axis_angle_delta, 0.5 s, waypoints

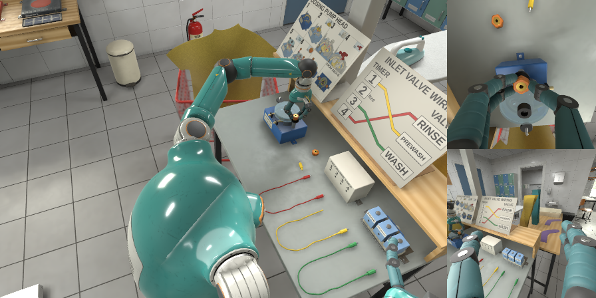R 375 -366 427, 88 47 -7, 48 -88 4, 126, tips 0 -75 146, 12 74 147, -12 74 147. L 528 363 142, 0 0 -100, -99 14 0, 17, tips 0 18 145, 12 -15 146, -12 -17 146. Base. Camera -79 -435 1050, 21 61 -76, 94 -34 -1

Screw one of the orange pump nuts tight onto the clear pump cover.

right position: 0.1 0.0 0.0
left position: 0.1 0.0 -0.3; rotation: 0.07 0.07 -0.99 4.9; gripper: 0.2; thumb: 0.0 -1.0 -0.4; index: 0.0 0.7 -0.2; middle: 0.0 0.8 -0.3
base: 0.0 0.0 0.0
